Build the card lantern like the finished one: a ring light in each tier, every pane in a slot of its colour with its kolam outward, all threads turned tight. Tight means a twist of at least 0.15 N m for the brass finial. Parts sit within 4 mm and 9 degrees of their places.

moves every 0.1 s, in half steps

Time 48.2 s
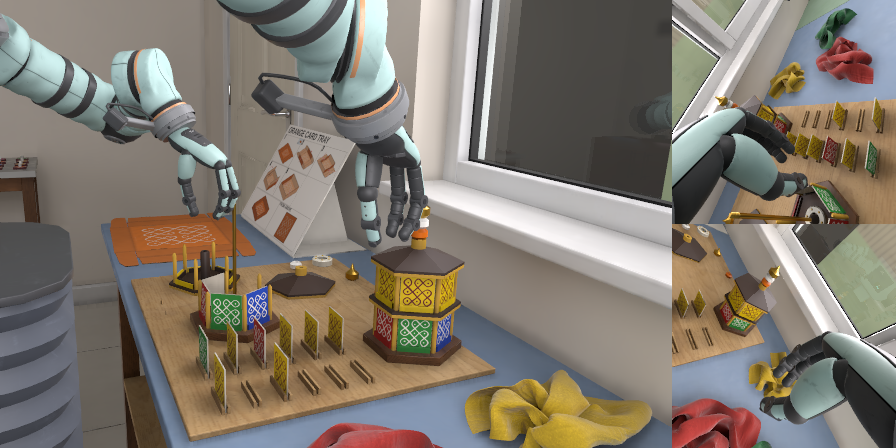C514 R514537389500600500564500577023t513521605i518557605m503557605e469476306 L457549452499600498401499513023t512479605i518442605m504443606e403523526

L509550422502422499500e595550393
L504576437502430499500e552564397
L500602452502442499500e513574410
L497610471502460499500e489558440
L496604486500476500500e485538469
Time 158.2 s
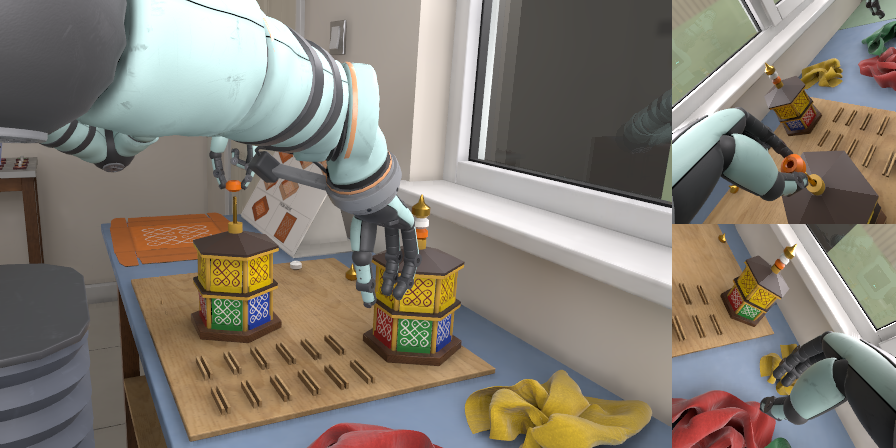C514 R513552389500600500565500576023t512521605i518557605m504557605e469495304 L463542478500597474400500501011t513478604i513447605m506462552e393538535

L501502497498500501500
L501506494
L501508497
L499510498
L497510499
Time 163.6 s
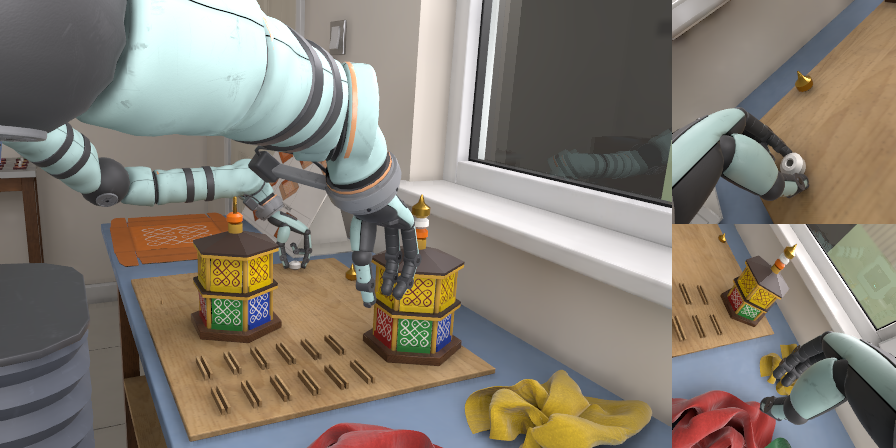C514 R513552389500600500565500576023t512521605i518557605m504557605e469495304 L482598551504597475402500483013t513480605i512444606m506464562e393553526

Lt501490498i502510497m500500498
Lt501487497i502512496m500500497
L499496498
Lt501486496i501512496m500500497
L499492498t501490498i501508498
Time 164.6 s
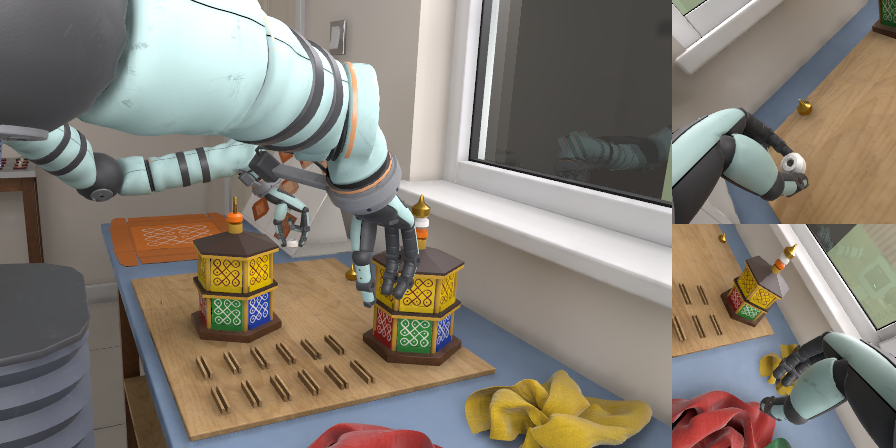C514 R513552389500600500565500576023t512521605i518557605m504557605e469495304 L480583545504597475401500486012t513479605i513445605m506463556e388551529

L470404422498514501500t501490498i501509498m500499498
L470410414498516501500t502489497i502510497
L471416409498516501500t502488497i502512496m500500498
L473424400497512499500t502487497i502513496
L475432392e500480512
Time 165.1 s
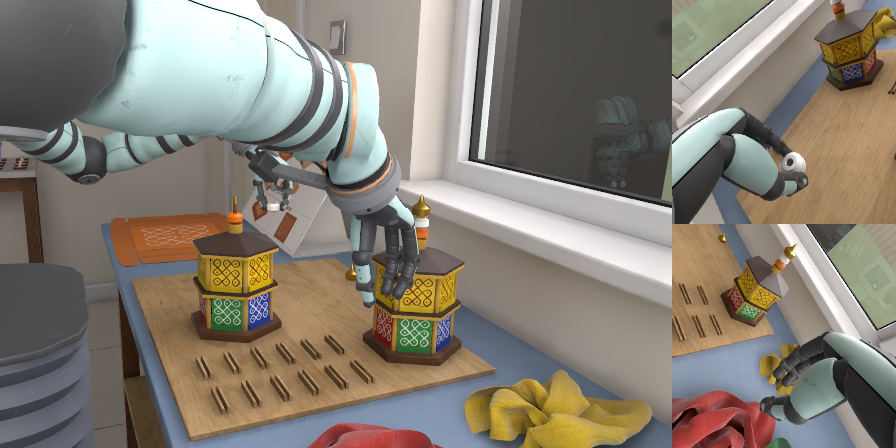C514 R513552389500600500565500576023t512521605i518557605m504557605e469495304 L473560522500597475400500498011t513478604i513446605m506463553e381544535

L476438387498504501500t501487497e511480510
L475442385e521474510
L477444384e533470510
L476448387e543468508
L479458399e547470503
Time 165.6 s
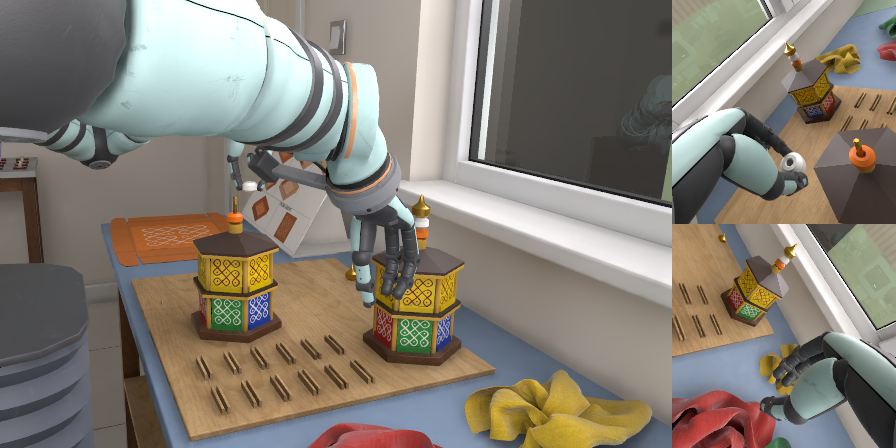C514 R513552389500600500565500576023t512521605i518557605m504557605e470495304 L466545491500597476400500500011t513478604i513446605m506463553e387536538

L483472416e545476499
L486490442e530494495
L492504469
L495506489t501489497i501511497
L496502498t501493498i501507498
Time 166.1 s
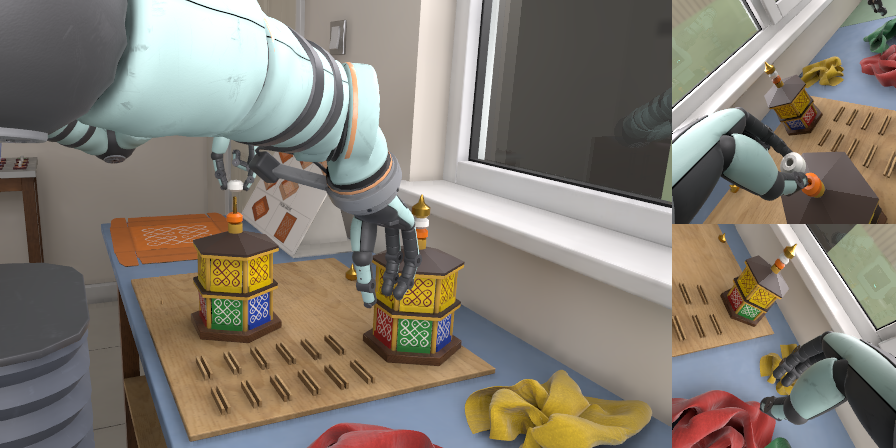C514 R513552389500600500565500576023t512521605i518557605m504557605e470495304 L463543477500597475400500500011t513478604i513446605m506463553e394534537

Lt501494499i501506499m500500501
hold
Lm500500502
L498504501499500498500
L497512502
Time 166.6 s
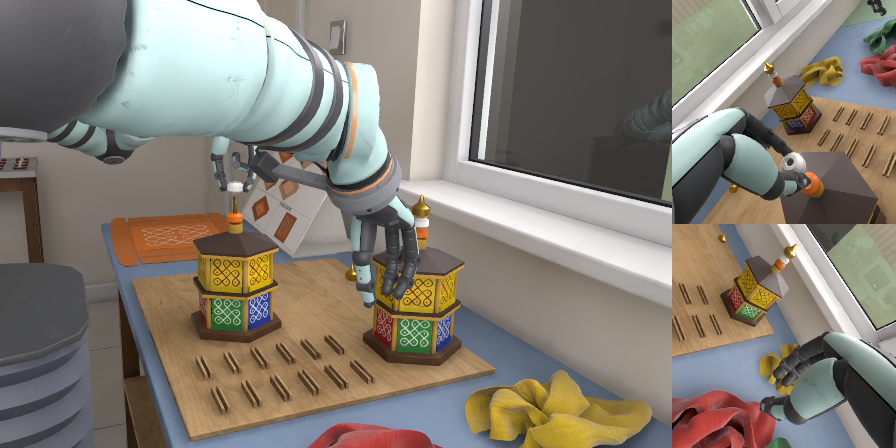C514 R513552389500600500565500576023t512521605i518557605m504557605e470495304 L463544477500597474400500500012t513478605i513445606m506463555e393535536

L497514502499500498500
L497514499
hold
hold
hold
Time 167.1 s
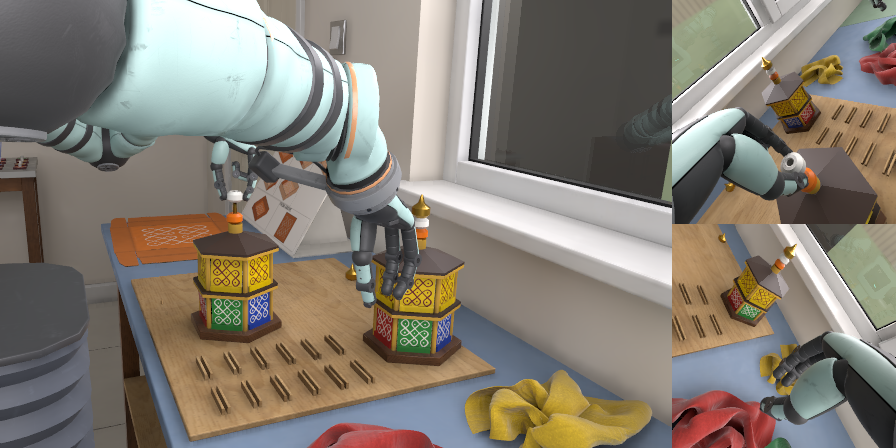C514 R513552389500600500565500576023t512521605i518557605m504557605e470495304 L463547478500597474400500500012t513478605i513445606m506463555e391538536

L498510501
L498520501499498498500
L498520501
L497516499
L497508499
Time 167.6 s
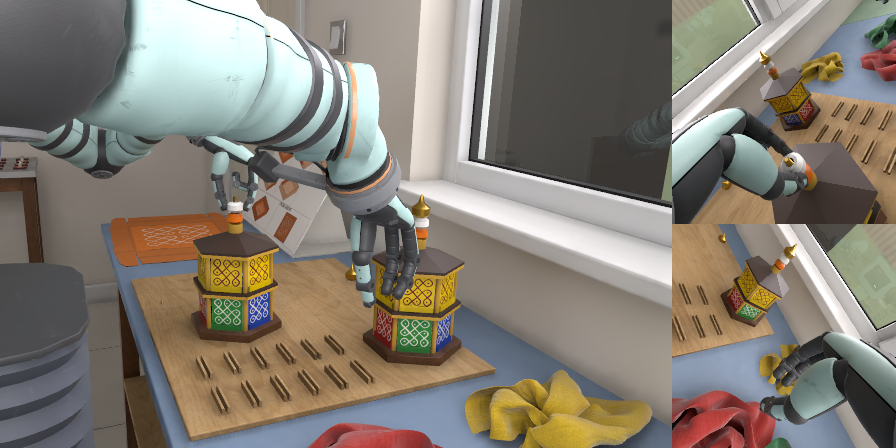C514 R513552389500600500565500576023t512521605i518557605m504557605e470495304 L463551478501596473400501499012t513478605i513445606m506463555e389541534

hold
hold
Lt501497499i500503499
Lt500499500i500501500
L498496501t500501500i500499500
Lt500502500i500498500
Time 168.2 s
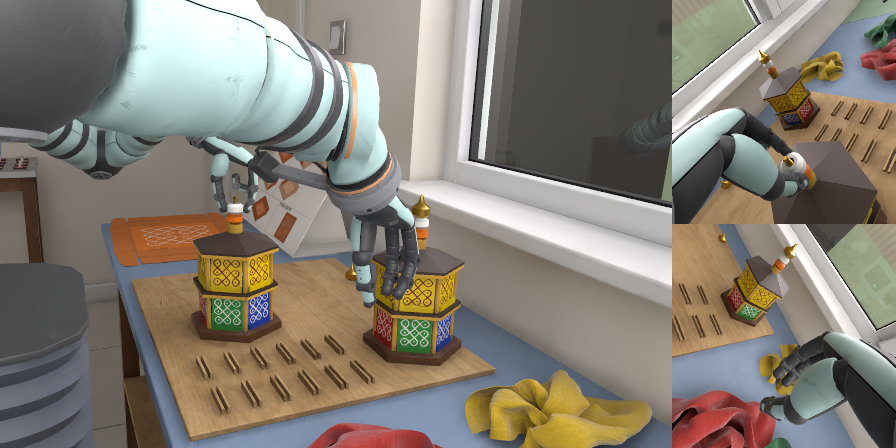C514 R513552389500600500565500576023t512521605i518557605m504557605e470495304 L463551478501596473400501499014t513480605i513444606m506463555e389541534

Lt500502500i500498500
L497492499t500503500i500497500
L498476501t500507500i500491500m500501503
L503460505504498499500t500512500i500487500m500501505e524472508
L528460525513492501500t500509500m500500505e539464505
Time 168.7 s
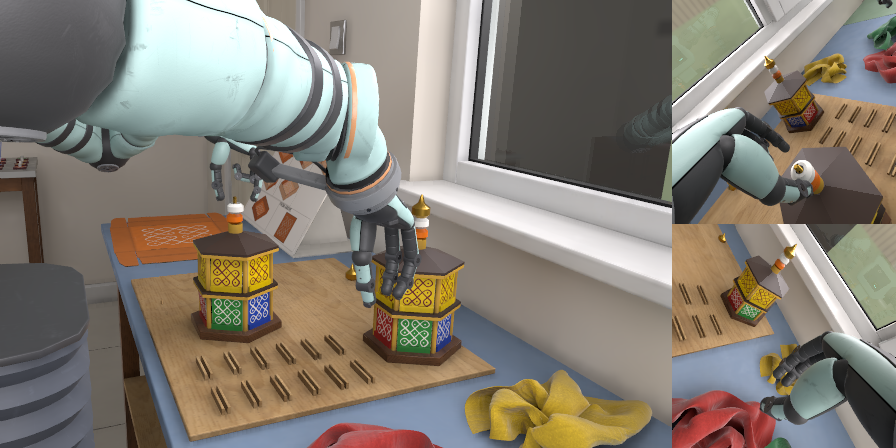C514 R513552389500600500565500576023t512521605i518557605m504557605e470495304 L464546479502597476400501498028t513489605i513433606m506464559e391538536

L554472546520488501500m499500504e546464501
L574502559523488502500t500501500e547484491
L585534564521488503500m500500502e545512478
L583560561518488502500m500500501
L574578554516490502500
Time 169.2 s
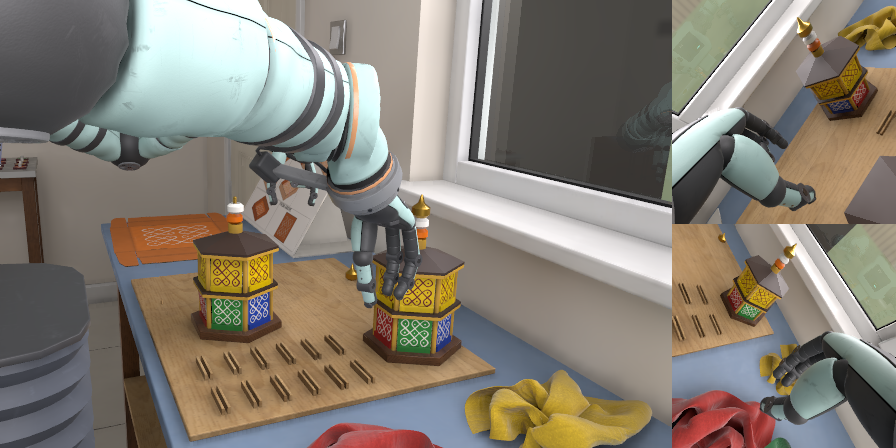C514 R513552389500600500565500576023t512521605i518557605m504557605e470495304 L486554495500600494401499487032t513491605i513429606m505464562e403536532

L568584560512494500500
L562580572509496499500
L556576585506496498500
L551570593
L546564599
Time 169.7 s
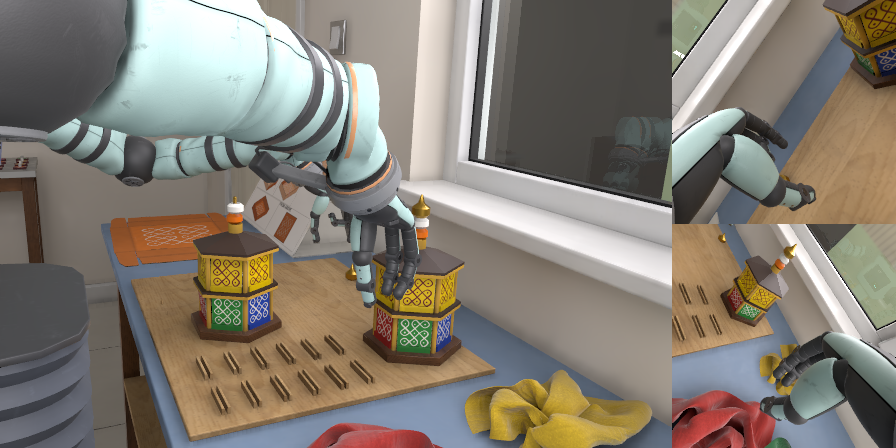C514 R513552389500600500565500576023t512521605i518557605m504557605e469495304 L503575517499600498401499484032t513491605i513429606m505464562e408543526

L544562600503500498500
L538562590
L531560573
L519550547
L506538524
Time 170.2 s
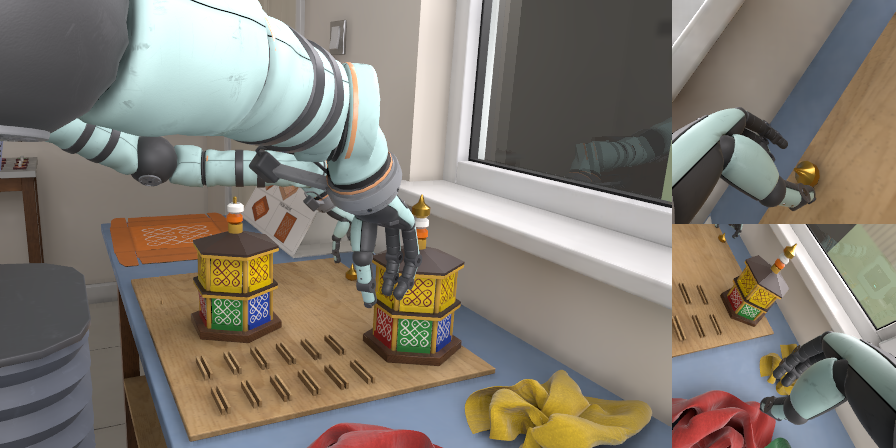C514 R513552389500600500565500576023t512521605i518557605m504557605e469495304 L512591536499600499401499484032t513491605i513429606m505464562e417541520

L501520509
L497506502
hold
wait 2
Rt500497501i500505501m500497498
Rt500487502i499515502m500486488
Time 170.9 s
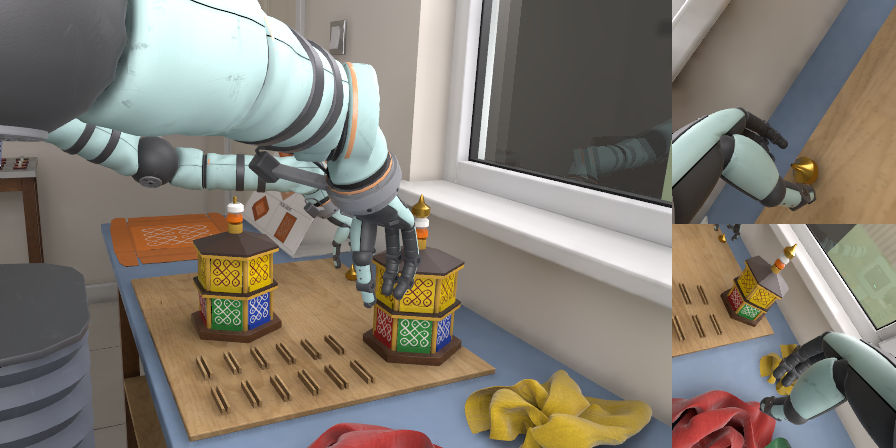C514 R513552389500600500565500576024t512521605i518558606m504557605e469495304 L512593537500600500401500484032t513491605i513429606m505464562e418541519

Rt500476500i496525500m501480474
Rt500473498i495526497m501484465
Rt500480497m501493471
Rm501498486
Rm501499495
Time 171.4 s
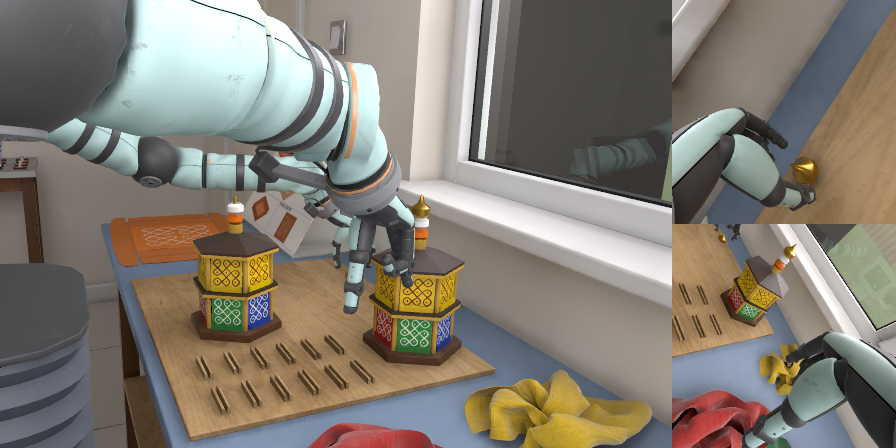C514 R513552389500600500565500576058t512491604i513588604m505536565e469495304 L512593537500600500401500484032t513491605i513429606m505464562e418541519

Rm500500497
Rt500502501i500497501 Lt500498500
Rt500508501i500492501 L496504498t500496500i500503500
Rt500512501i500489501 L496512498500498500500
Rt500511500i500488500 L497514499t500496500
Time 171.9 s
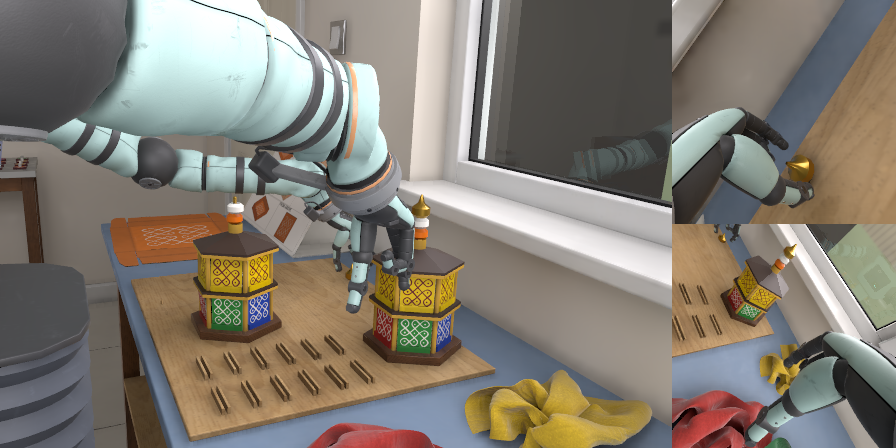C514 R513552389500600500565500576047t512498605i513579605m505536562e469495304 L512595537499600500401499483028t513488605i513432606m505464562e418542518

Rt500509500i500495500 L497514499t500496500i500503500
Ri500496500 L496512498t500496500i500504500
Rt500499499 L496510501t500496500i500505500
Rt500499500i500493500 L496506501t500496500i500506500
Rt500501500i500499500 Lt500495500i500507500
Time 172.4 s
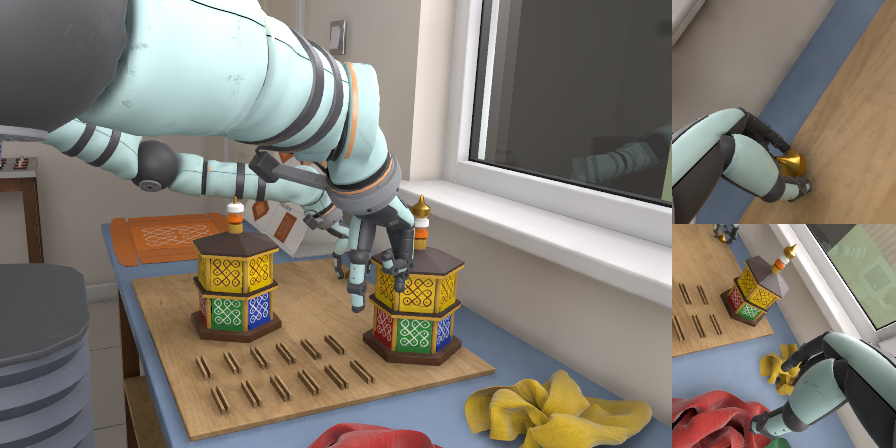C514 R513552389500600500565500576037t512504605i513571605m505536562e469495304 L512598537499600500401499483019t513483605i513438606m505464562e418543517

Rt500504500i500496500 Lt500495500i500507500
Rt501510500i501492500m500500498 Lt500495499i500508499
Rt500501500i500502500m500501500 Lt500495499i500508499
Lt500497499i500505499
Rm500500501 Lt500491498i501509497m500500499
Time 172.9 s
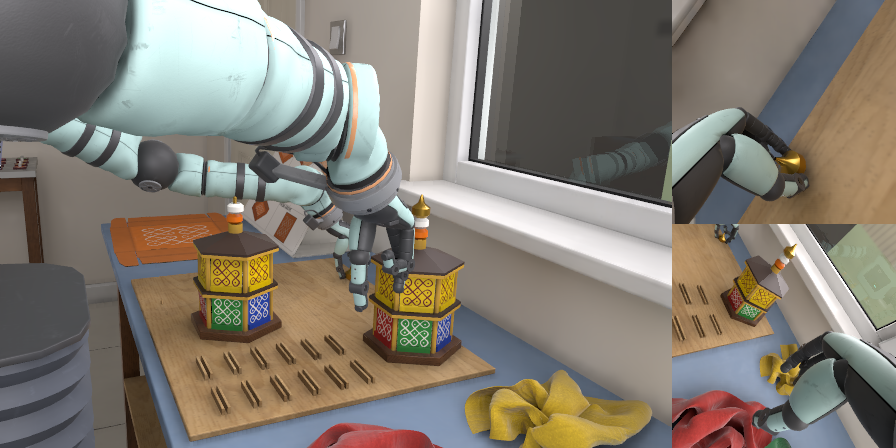C514 R513552389500600500565500576034t512508605i513571605m505537562e469495304 L512598537499600500401500483013t513480605i513444606m505464562e418543517

Lt501485496i502514495m500500497
Lt501484496i502516495
Li502515496m500500497
Lm500500497
R496496501503500501500 L497490499
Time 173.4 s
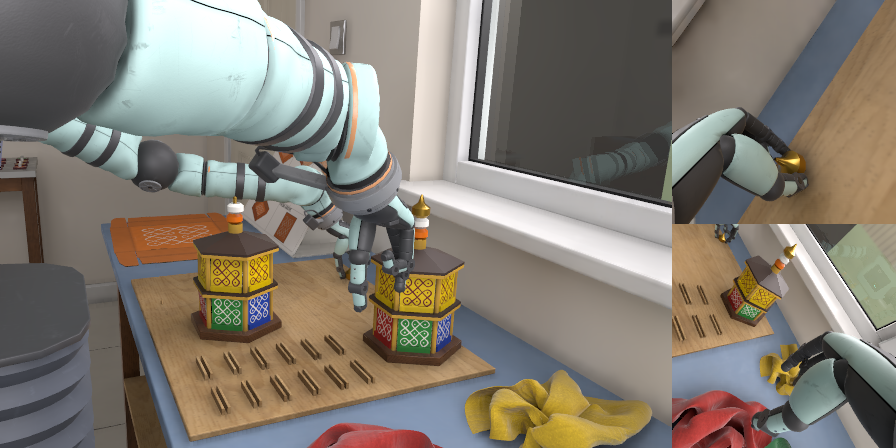C514 R513552389500600500565500576035t512507605i513572605m505536562e469495304 L512598537499600500401499483012t513479604i512445606m505463558e418543517

R496494505508498509500 L495470496m500500497
R493494514516496521500 L492448491502502499500
R481506544527494535500 L478424474500506500500
R467524574537494545500 L463406458500508500500m500500498
R460538596538494547500 L452400445499510498500
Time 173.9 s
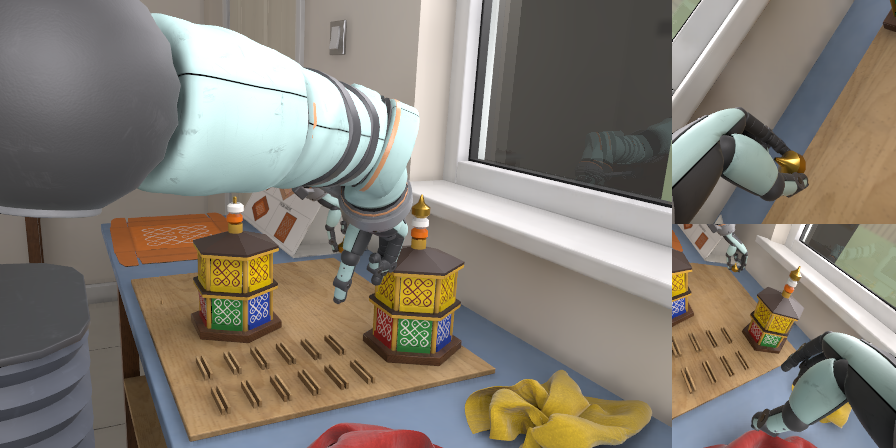C514 R507555402471593523561500579035t512507605i513572605m505536562e473502306 L506580530500600501401501487012t513479604i512445606m505463554e411542524

R455546606534494545500 L446404435498512501500
R452548613527496535500 L440412427498514501500m500499499
R451552616519498526500 L434420421498512501500
R450554617513498516500 L430428415498508501500
R451556616508500509500 L427436411497506502500
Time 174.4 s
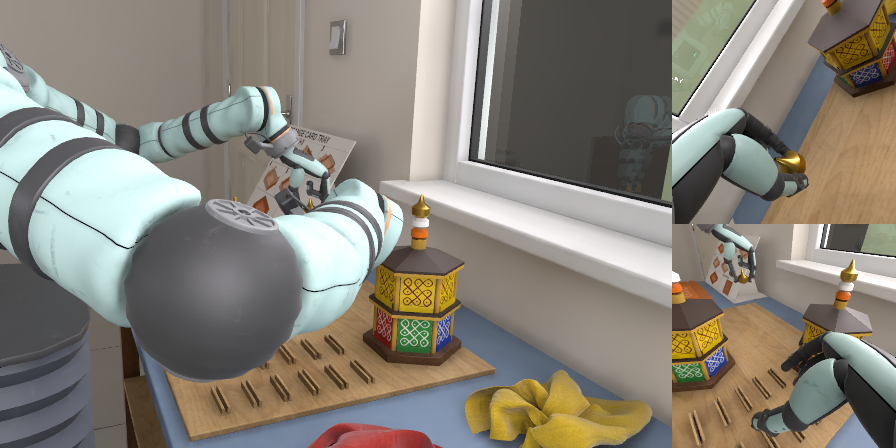C514 R495569434447576538558500581035t512507605i513572605m505536562e484528324 L489559509501600501400501497013t513479604i512445606m505462553e400538532

R451558616 L427438411497506502500
R452560613503500501500 L427438411
R451560604 L426442410
R450560592501502497500 L429444410499502503500
R456552567 L436454420
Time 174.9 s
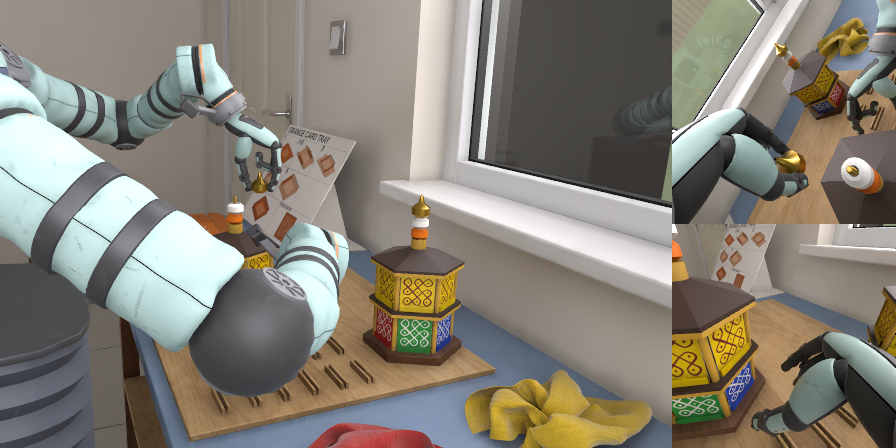C514 R482586462445574539558500581035t512507605i513572605m505536562e486546351 L470544486501600501400501499013t513479604i512445606m505462553e399527537

R464542543 L446466432498502501500
R472532526 L465486454498502501500
R477524515 L481502474
R486514507 L491506487
L497500495
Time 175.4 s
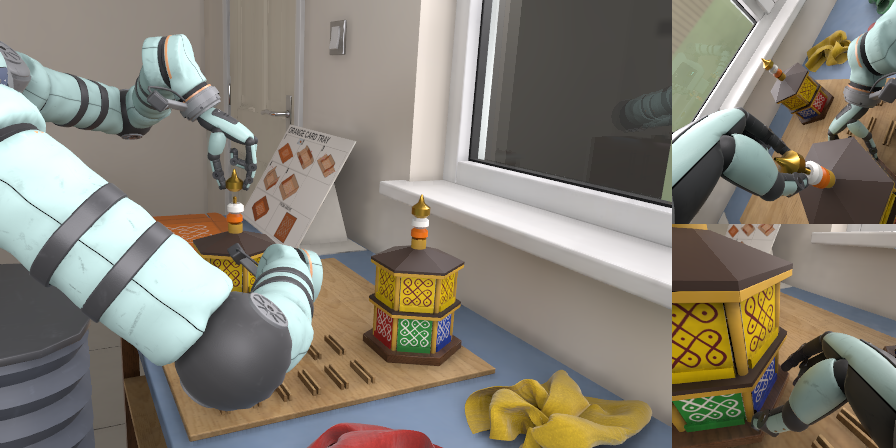C514 R476594468446574539559500581035t512507605i513572605m505536562e481553358 L463543477500600500400500500013t513479604i512445606m505462553e402522537

hold
hold
R499496498
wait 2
R501496497
L501498497
hold
L498496497
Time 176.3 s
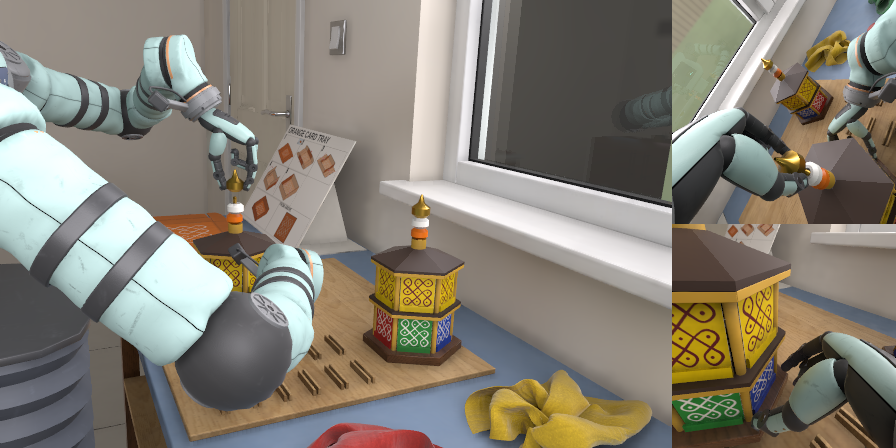C514 R476594468446575539559500581035t512507605i513572605m505536562e481553358 L463543477500600500400500500013t513479604i512445606m505462553e403522537

hold
R496500501
R494508502
R494514502
R496516501
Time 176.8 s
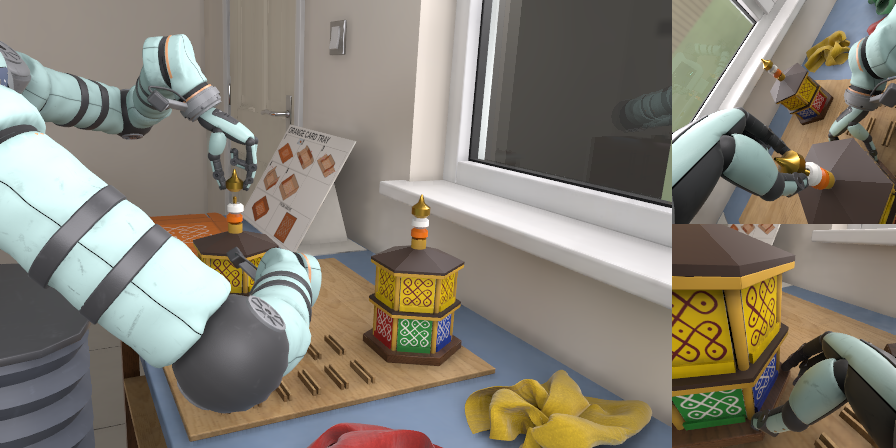C514 R476595468446574540559500581036t513506605i513572605m505536562e481554359 L463542477500600500400500500013t513479604i512445606m505462553e403522537

R496516498
R494512499
R494508502
R494506502t496499499
Rt495499499i498499500
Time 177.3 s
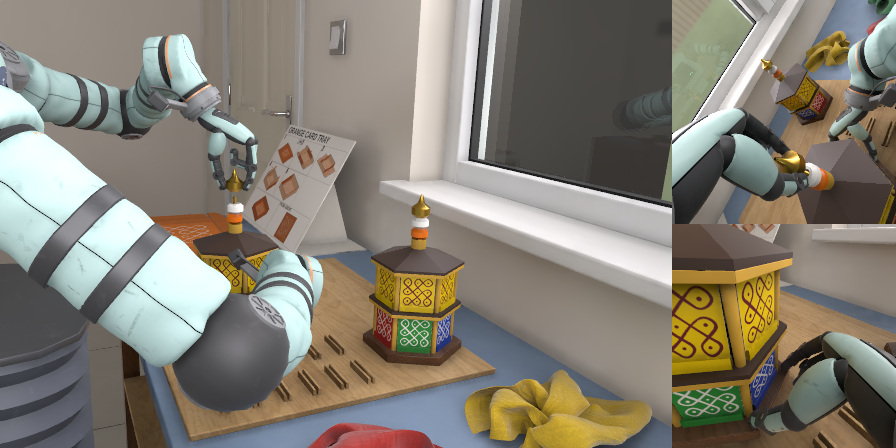C514 R476596468446574539558500581036t515506605i514573605m505536562e481554359 L463543477500600500400500500013t513479604i512445606m505462553e403522537

hold
Rt495500500
Rt495500500
hold
Rt495500500
Rt494500500
Ri498499500 L498498501
R496506501 L499502503
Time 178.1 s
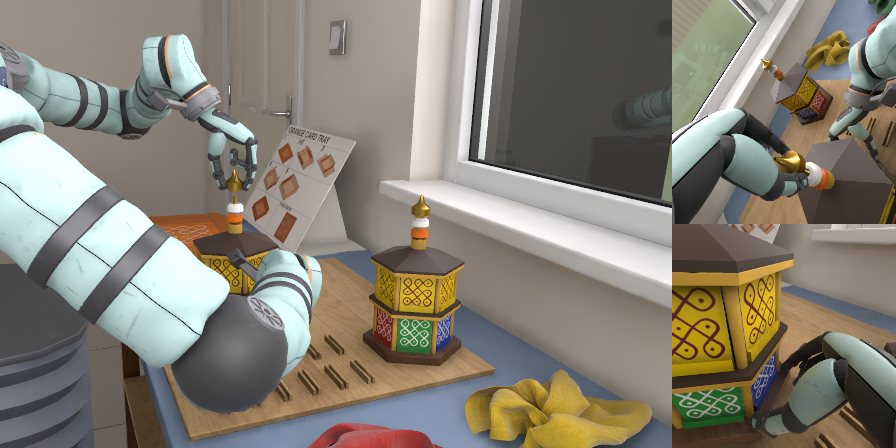C514 R476596468446574540559499581036t514506604i512573605m505536562e481554359 L463543477500600500400500500013t513479604i512445606m505462553e402522537

Rt494500500 L498506504
Rt494500500i499499500 L497508502499500498500
L498508501
Rt494500500 L500508500
L500506500e499518496
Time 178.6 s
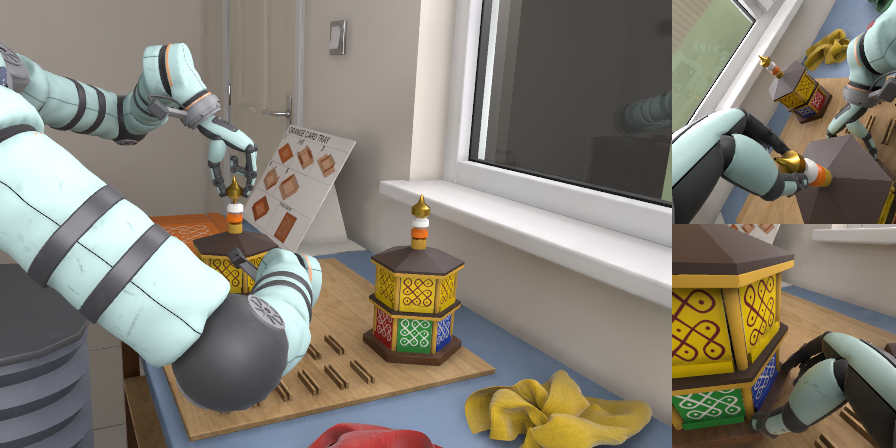C514 R476595468446574540559500581036t513506604i512572605m505536562e481554359 L463546478501600500400501500013t513479604i512445606m505462553e401525537

Ri500499500 L499506498e499516496
Rt493500500 L499506498
hold
hold
hold
L500500500500518500500
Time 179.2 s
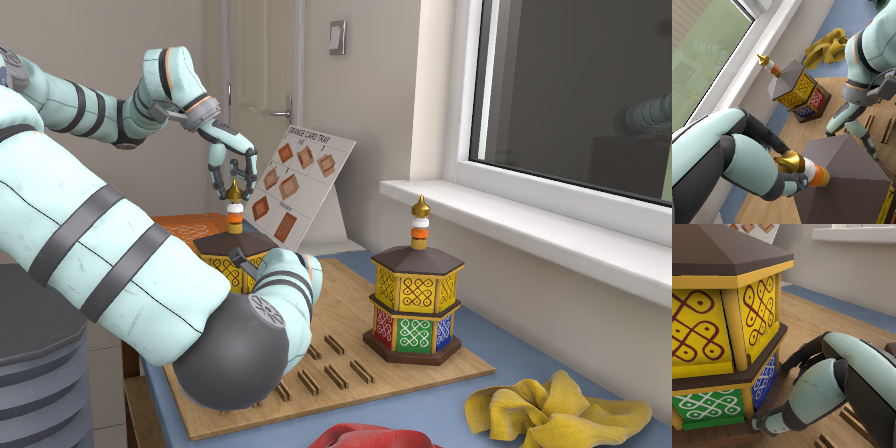C514 R476595468446574539559500581036t513506605i512572605m505536562e481554359 L463547477501600500400501500013t513479604i512445606m505462553e400527537

Rt495499499 L500500500500538500500t500486496i502513496
Rt499503500i501494500m500500499 L498500501500562500500t500487496i502512496e473534499
Rt499508500i501490500m500500497 L498500501500582500500t500488497
Rt499507500i500492500 L500500500502592499500e491530489
Rt499505500i500496500m500500497 L500500500502592499500i502512497
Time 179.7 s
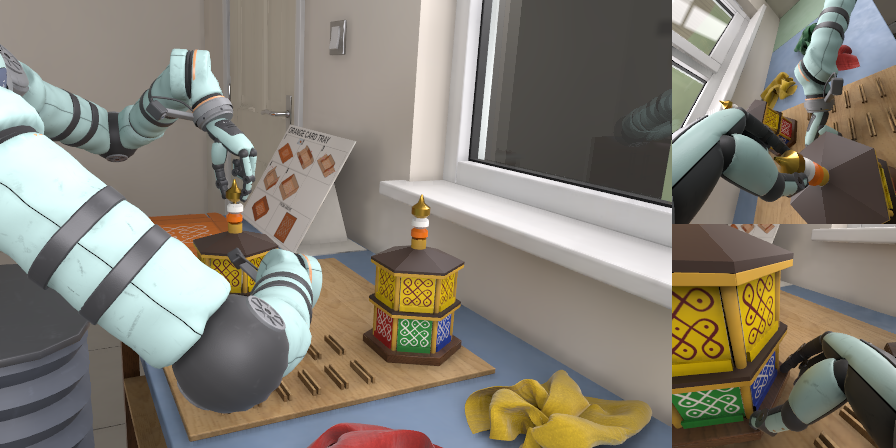C514 R476596468446574539559500581034t514506605i513569605m505537560e481554359 L463547477500600500418500558013t513479604i513445605m505462553e396534536

Ri500499500m500500497 L500500500500592500500i502511497e525512486
Rt498503500i499500500 L500500500500594500500
Rt498502500 L500498500500594500500
R496508501i499501500m500500501 L500498500500592500500e556486480
Rt498501500m500500502 L500500500500592500500
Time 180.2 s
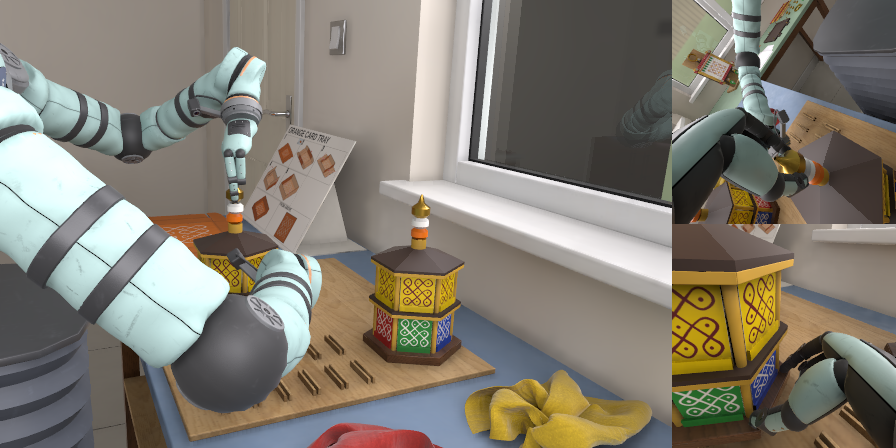C514 R476596468446574540559499581034t515507605i513570605m505536557e481554359 L463547478501600500491500600013t513479604i513445605m505462553e406533532

L500500500500590500500
Rm500500502 L502498499500576500500
Ri499502500 L502498499500558500500
L500498500500532500500
Rt497500500m500500501
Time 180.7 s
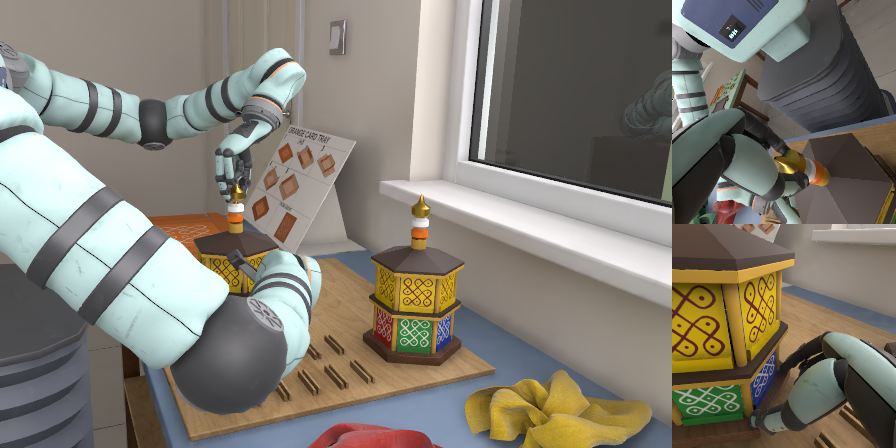C514 R476596468446574540559499581034t515507605i513570605m505536560e480554359 L463547477501600499549500587013t514479604i513445605m505462553e416526528

hold
hold
Rm500500501 L500500500t499494499i501505499
L500500500500496500500t500501500i500501500
L500500500500480500500i500499500
L500500500500460500500t500502500i500499500e477526505
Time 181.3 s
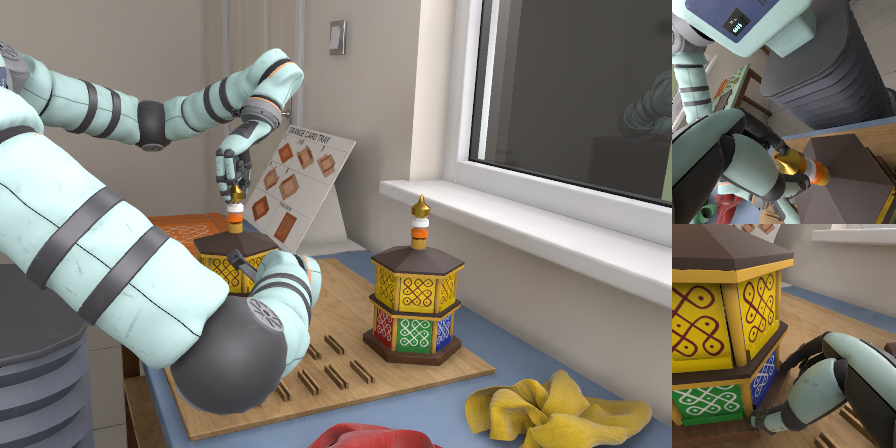C514 R476596468446574540559499581034t515507605i514570605m505536561e480554359 L463547478500600500544500590015t514480604i513444606m505462553e415526529

L499498498500432500500t500502500i500498500
L497498499500408500500t500503500i500497500
L498498501500398500500t500505500i500494500m500501503e437534520
L498498501499398498500t500505500m500501506
L500498500499398498500t499502500m500501506e447512518
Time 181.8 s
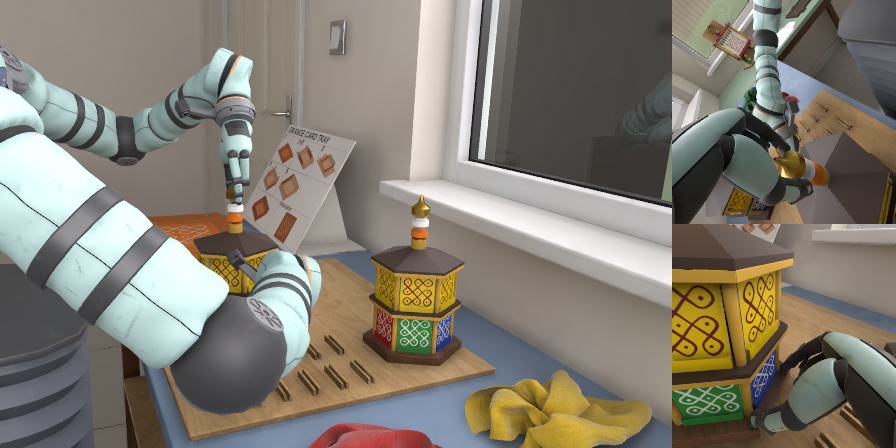C514 R476596468446574540559499581034t515507605i514570605m505536561e480554359 L463547478501600501454500589024t513486605i513437606m505464557e401534534

L500498500498398501500t499499500m500500505
L500498500498398501500m500500504e475488514
L498498501499396498500
L500498500499396498500e520466506
L499498498500396500500
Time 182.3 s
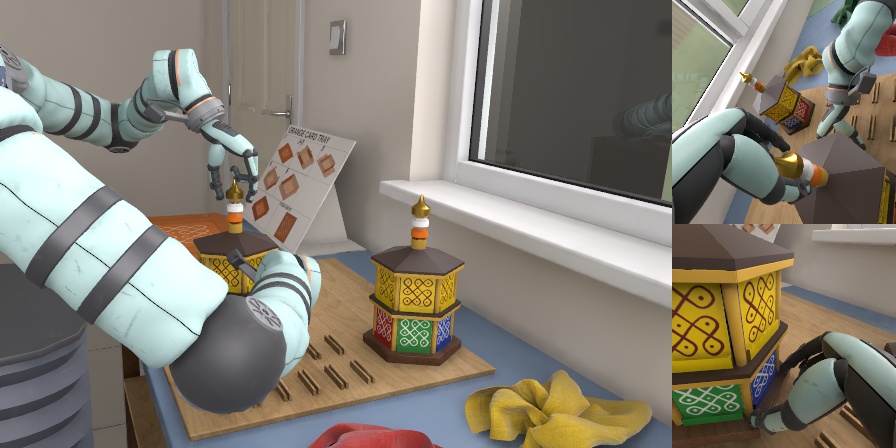C514 R476596468446574540559499581034t515507605i514570605m505536561e480554359 L463547477500600500401500512022t513485605i513437606m505464562e397529538

L499498498498396501500m500500501
L500496500500400500500
L500496500500416500500e573422476
L500496500502438499500
L498496501503466501500
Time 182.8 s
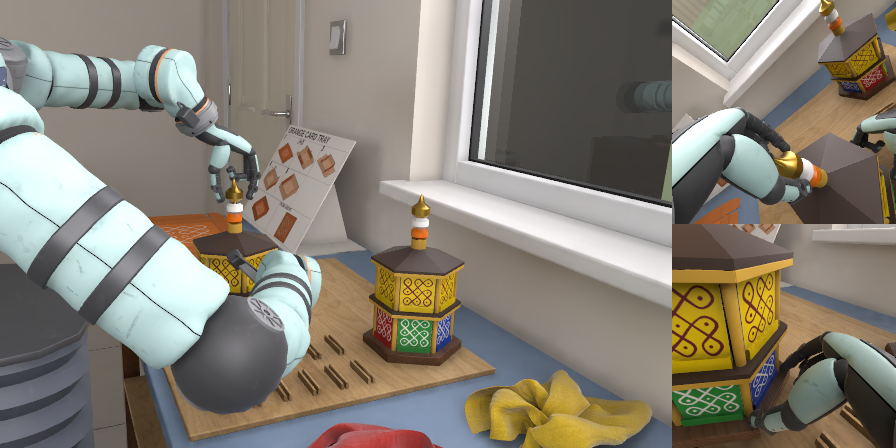C514 R476596468446574540559499581034t515507605i514570605m505536561e480554359 L463547478502600500420501441022t513485605i513437606m505463563e414509533

L498498501501488502500
L500498500
Lm500500499
Lt500497500i500504500
L497496499t500495500i500506500
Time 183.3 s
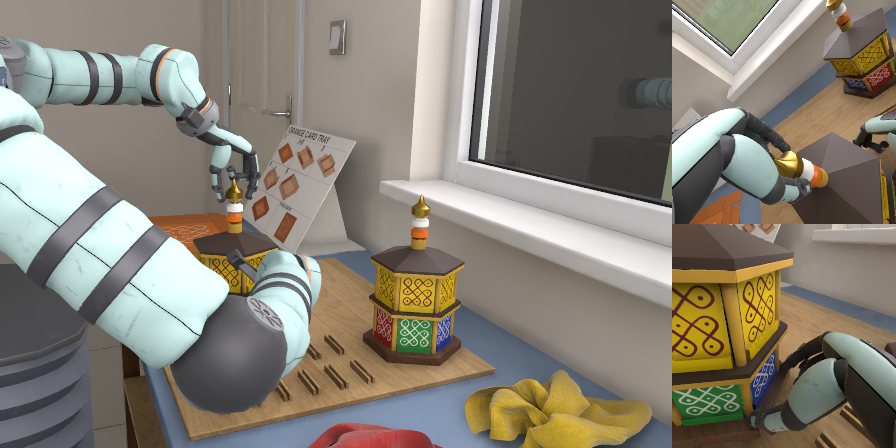C514 R476596468446574540559499581033t515507605i514570605m505536561e480554359 L463547478501600500421501439020t513484605i513439606m505463562e416507532

L496494501499500503500t500495500
Lt500495500i500506500
Lt500496500
Lt500499499i500503499
Lt500495499i500506498
Lt501491498i501510497m500500497
L497496499500504500500t501489498i501512497
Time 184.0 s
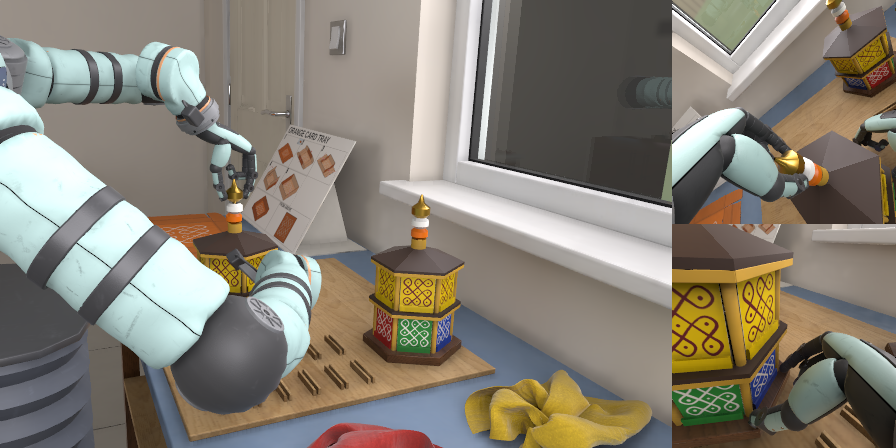C514 R476596468446574540559499581033t516507605i514570605m505536561e480554359 L463547478500600500421499439014t513480604i513443605m505463561e416506533

L497496499500520500500
L497498499500540500500m500500497
L497498499500566500500i502512497e444590517
L498498501500588500500m500500497
L498498501499596498500e429590508
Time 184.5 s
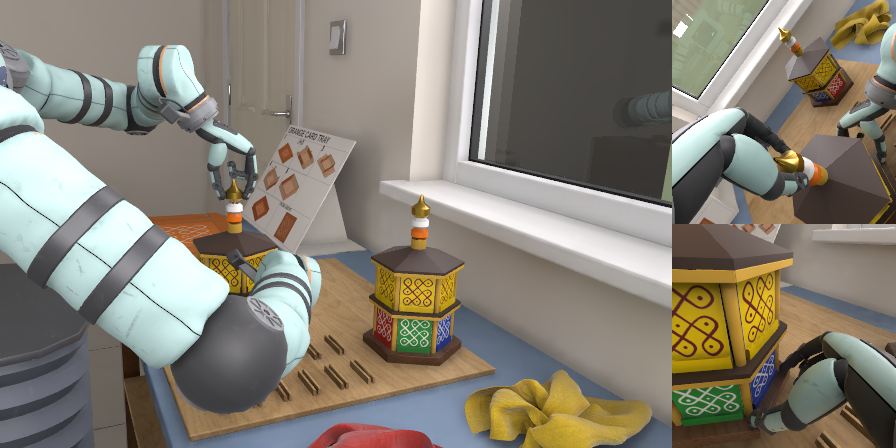C514 R476596468446574540559499581034t516507605i514570605m505536561e480554359 L462546478499600500402499483013t514479605i513443605m505463557e404523536

L500498500499598498500t500490497m500500497
L500498500500600500500e462552494
L500498500501598497500
L500498500501598497500t499489497m500499498e506526487
L499496498500600500500
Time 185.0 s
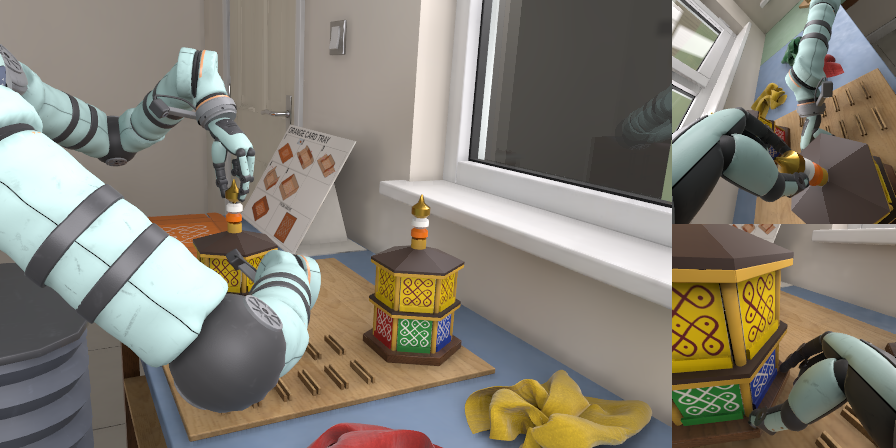C514 R476596468446574540559499581033t516507605i514570605m505536561e480554359 L462547478499600500427500568013t514479604i513444605m505463554e396536535

L501496497500600500500e542502484
L502496499499598498500
L499496498500598500500
L499496498502596499500e562470478
L502496499502582499500
